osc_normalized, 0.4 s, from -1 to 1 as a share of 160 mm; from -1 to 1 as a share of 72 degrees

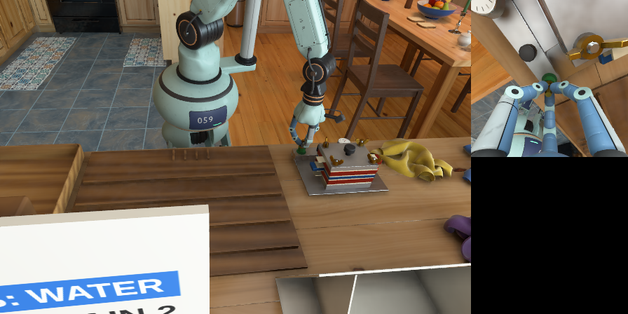R 359 217 69, 0 1 -100, 24 -97 -1, 5, tips 0 -11 146, 7 5 145, -10 6 145. Base. Camera 1040 -329 681, -70 32 -63, 38 92 5

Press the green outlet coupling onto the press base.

[0.000, -0.001, -0.123, 0.000, 0.000, 0.000, 0.95, 0.000, 0.018, -0.015, -0.019, -0.013, -0.016, 0.018, -0.013, -0.021, 0.000, 0.000, 0.000]
